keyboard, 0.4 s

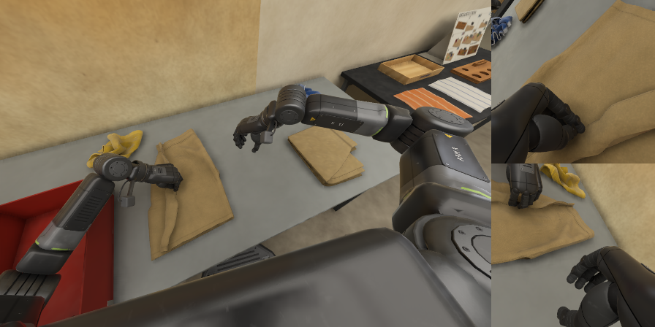R 9 443 370, 0 100 0, -90 0 44, 35, tips 15 22 124, 21 72 125, 4 71 125, -13 72 122, -28 74 109. L -270 573 274, -10 99 4, -92 -7 -38, 0, tips 13 -53 121, 22 -49 125, 2 -49 124, -12 -47 122, -28 -49 110. Base. Head -14 54. Camera 594, 1 83 56, 100 -1 0

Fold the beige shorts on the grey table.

R> x1 L> a5 r10 s3 middle 0 0 1
